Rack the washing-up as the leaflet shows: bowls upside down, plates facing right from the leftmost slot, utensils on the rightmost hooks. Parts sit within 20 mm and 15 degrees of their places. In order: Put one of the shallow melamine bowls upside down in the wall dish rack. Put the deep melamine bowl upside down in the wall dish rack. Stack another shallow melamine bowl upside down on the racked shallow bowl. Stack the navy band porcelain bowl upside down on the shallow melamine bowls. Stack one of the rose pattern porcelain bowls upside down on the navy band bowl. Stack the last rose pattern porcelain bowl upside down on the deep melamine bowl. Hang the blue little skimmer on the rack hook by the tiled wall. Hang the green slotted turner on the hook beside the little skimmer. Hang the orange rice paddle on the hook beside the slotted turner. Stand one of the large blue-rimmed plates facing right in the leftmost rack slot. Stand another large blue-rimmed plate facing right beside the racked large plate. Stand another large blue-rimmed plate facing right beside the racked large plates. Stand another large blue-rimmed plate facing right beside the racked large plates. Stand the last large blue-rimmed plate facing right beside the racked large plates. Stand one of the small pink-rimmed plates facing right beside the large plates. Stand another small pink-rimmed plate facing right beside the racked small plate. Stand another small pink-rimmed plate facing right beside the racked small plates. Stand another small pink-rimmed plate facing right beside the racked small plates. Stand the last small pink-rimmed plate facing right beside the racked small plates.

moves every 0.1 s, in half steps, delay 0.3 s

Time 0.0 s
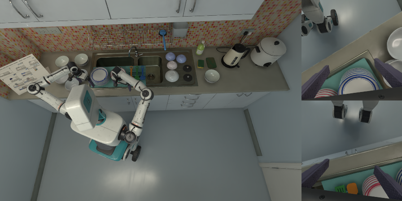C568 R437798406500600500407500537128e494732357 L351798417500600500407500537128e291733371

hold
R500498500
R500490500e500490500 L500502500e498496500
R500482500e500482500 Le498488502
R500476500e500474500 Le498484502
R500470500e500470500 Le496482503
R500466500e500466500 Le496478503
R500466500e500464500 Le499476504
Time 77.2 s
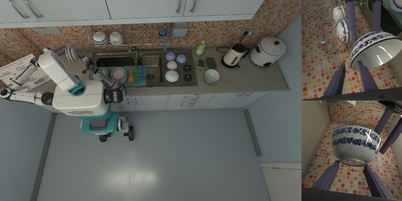C568 R328770485429501570500400501069e431806401 L310751483552530580483596476036e240738363

R538464499504504463500 L497520480493506530500
R536456498507504456500e524436569 L517530483491508540500
R536456496506504454500e516428568 L530534487488508547500
R538456496506506454500e505424564 L536534486488508549500
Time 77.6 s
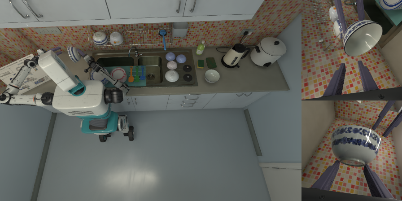C568 R336767485430508571487401499069e438802407 L300751478550535579475593475036e240740355

R538454496508506454500 L536532486488508549500
R538454496508504452500 L536532486488508547500e513464565
R537452494506504452500 L536532486488508547500
R540452495506506454500 L534530484490508548500
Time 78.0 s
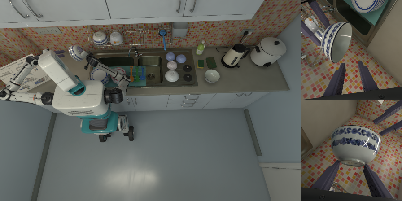C568 R344757485440529574453412496069e441786422 L306758474539556573444577471036e240737363

R540452497506506454500 L534532484488508549500
R540452499506504452500 L534530486488508549500
R545454502508504452500 L534528486488508549500e557448586
R548460510508506454500 L534528484488508549500e567448584
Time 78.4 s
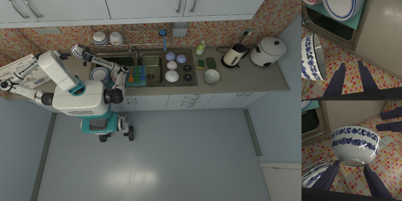C568 R353747483457545578423436494069e439766432 L314765471519573565418548470036e245729379

R555468523506506454500 L534526484488508547500e579452582
R556476541507504458500 L532524486489508544500
R555484558506502466500 L529522489491508542500
R547490573504502475500 L523518490492506534500
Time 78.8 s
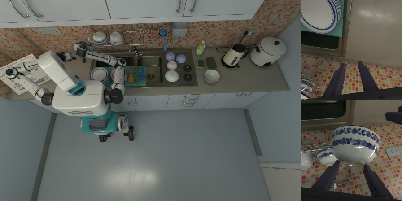C568 R363738484479553582405469495069e436748436 L321772468493582558405512473036e257718398

R535494587504502485500e516480499 L515510493494504521500
R523498596503502493500e510486498 L507506495496502511500
R511500602e496492501 Le509496505
R504508595
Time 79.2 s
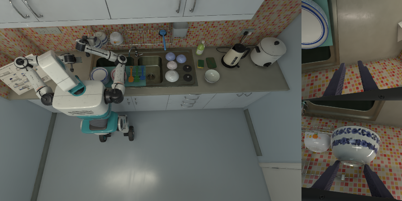C568 R375734497495554584400496497069e440739437 L328777465471580553405479478036e275711412

R499514579
R496522560
R496516535
R496510515
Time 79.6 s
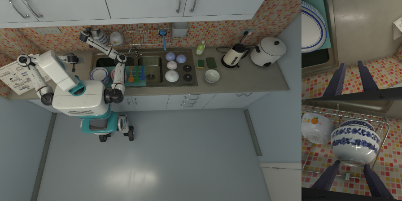C568 R378735519498554584400500498069e439737437 L328777465467579551406474479036e278710414

hold
R498500500
hold
hold
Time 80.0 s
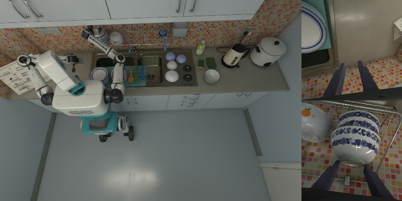C568 R378739528498553585400500498069e437738437 L328777465467579551406474479036e278710414

R498504498500498498500
R496512501
R496524503500498498500
R495532505499498496500
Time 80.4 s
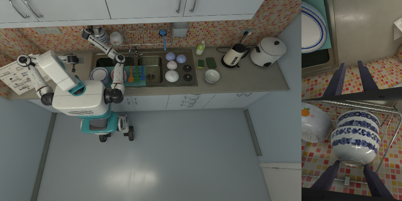C568 R378739528498553585400500498069e437738437 L328777465467579551406474479036e278710414

R497534505
R496532503500500498500
R498524500
R498520498500498498518
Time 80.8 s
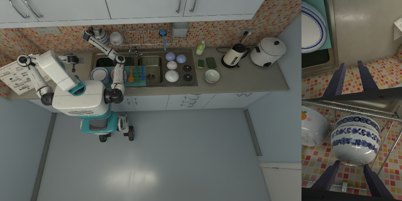C568 R377745529498554584400502496069e436741437 L328777465467579551406474479036e278710414

R498514498
R500508498500500500500
R500508500
R500506500
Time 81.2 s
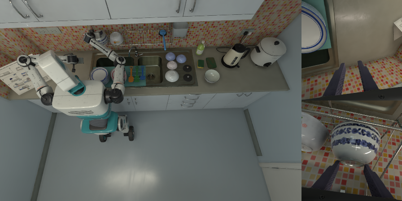C568 R376750529498554584400503495069e437744437 L328777465467579551406474479036e278710414

R500502500
hold
hold
hold
hold
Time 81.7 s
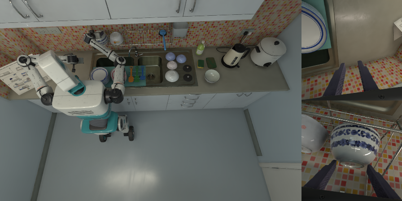C568 R376751529498554584400503495087e437745437 L328777465467579551406474479036e278710414

R502494498
R503486495
R503476483
R502472465
R502474441
R501480421
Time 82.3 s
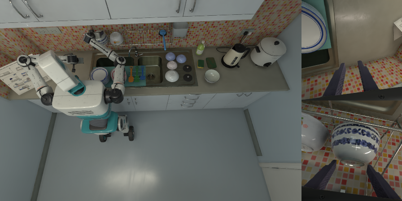C568 R377749528498554584400503495087e437744437 L328777465467579551406474479036e278710414

R505490410498500502500
R512500407497500507500
R533512419498500511500
R554522434496500515500
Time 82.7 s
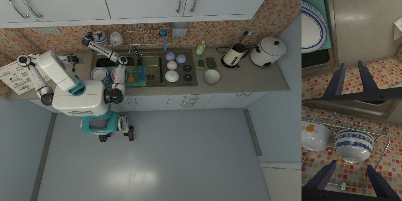C568 R377744513497554584400503495087e441744437 L328777465467579551406474480036e278710414

R574530449496500521500e590546479
R588536456494498525500e605556464
R593538460495498527500e609564447
R595536461495498527500
